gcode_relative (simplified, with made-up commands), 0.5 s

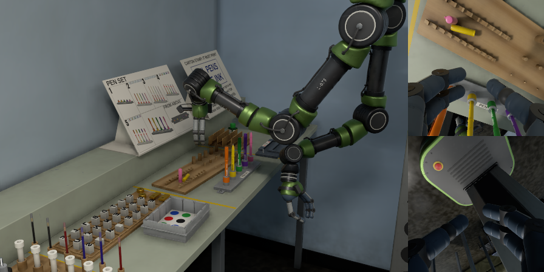R 250 43 735, -50 -6 -87, -44 -84 32, 17, tips 0 -18 145, 12 16 147, -12 16 147. L 630 145 1014, -1 0 -100, 32 -95 0, 24, tips 0 21 145, 12 -20 146, -12 -20 146. Base. Camera -111 1621 1545, 42 -86 -30, -90 -44 0

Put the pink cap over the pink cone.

T1 G91 G1 X0.1 Y0.3 Z-0.1 A0.0 B0.0 C0.0 S16.9
T2 G91 G1 X37.4 Y50.9 Z-59.5 A0.0 B0.2 C-7.3 S24.0
